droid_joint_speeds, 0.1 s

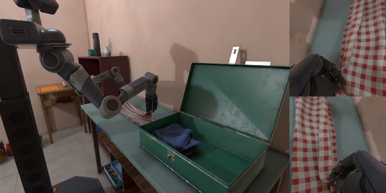R joints 36 46 -47 72 51 -85 -41, 552 -219 79, -12 -15 -98, 60 78 -19, 0, tips 16 47 121, 26 53 125, 4 54 125, -13 47 122, -28 50 109. L joints 13 40 -21 72 32 -90 -41, 561 148 81, -11 14 -98, -61 77 18, 0, tips 15 -51 120, 23 -54 124, 3 -52 124, -13 -50 121, -28 -52 109. Torso joints 592. Base. Camera 5 -975 450, 54 79 -28, 82 -57 -3

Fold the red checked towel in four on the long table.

[-0.12, 0.18, -0.25, -0.41, 0.09, 0.24, 0.03, 1.00, 0.000, 0.000, 0.000, 0.000, 0.000, 0.000, 0.000, 0.000, 0.000, 0.000, 0.000, 0.000, 0.000, 0.000, 0.000, -0.10, 0.17, -0.04, -0.50, -0.04, 0.20, -0.09, 1.00, 0.000, 0.000, 0.000, 0.000, 0.000, 0.000, 0.000, 0.000, 0.000, 0.000, 0.000, 0.000, 0.000, 0.000, 0.000, -0.006, 0.000, 0.000, 0.00]
